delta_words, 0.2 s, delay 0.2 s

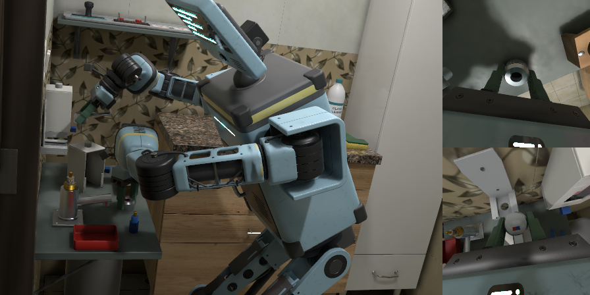R -369 458 1574, -59 79 -16, -26 0 97, 41. L -186 661 1452, 0 100 0, 48 0 88, 46. Base. Camera 1441, 4 30 95, 99 -14 0

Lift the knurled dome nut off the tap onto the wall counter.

R right 0 close 10 L down 5 tipaway 0 open 14
